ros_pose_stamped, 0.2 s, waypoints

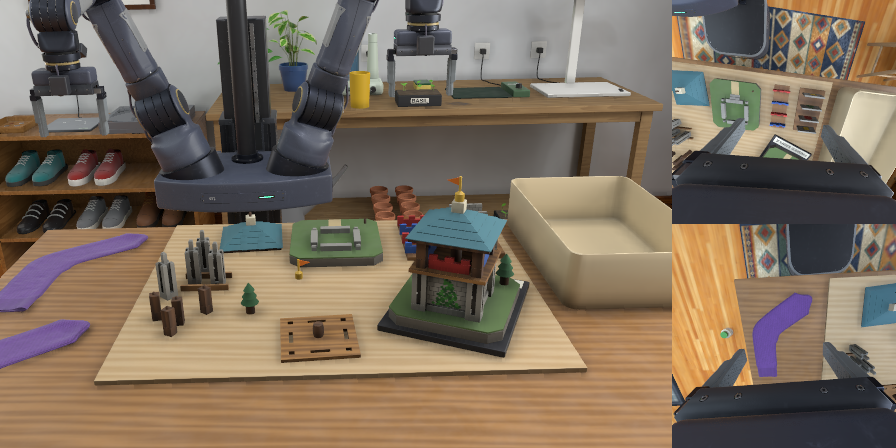R 433 -300 272, 0 0 -100, 0 100 0, 110. L 398 408 325, 0 0 -100, 0 100 0, 110. Base. Camera 1735 159 588, -92 5 -38, 6 100 -2
right_pose: {position: {x: 0.4330, y: -0.3004, z: 0.2723}, orientation: {x: 0.000, y: -1.000, z: 0.000, w: 0.001}}
right_gripper: {position: 0.1100}
left_pose: {position: {x: 0.3983, y: 0.4077, z: 0.3252}, orientation: {x: 0.000, y: -1.000, z: 0.000, w: 0.001}}
left_gripper: {position: 0.1100}
base: {forward: 0.0000, left: 0.0000, turn_left: 0.000}

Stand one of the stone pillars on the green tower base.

right_pose: {position: {x: 0.4332, y: -0.3002, z: 0.2730}, orientation: {x: 0.000, y: -1.000, z: 0.000, w: 0.001}}
left_pose: {position: {x: 0.3980, y: 0.4074, z: 0.3254}, orientation: {x: 0.000, y: -1.000, z: 0.000, w: 0.000}}
base: {forward: 0.0162, left: -0.0038, turn_left: 0.110}
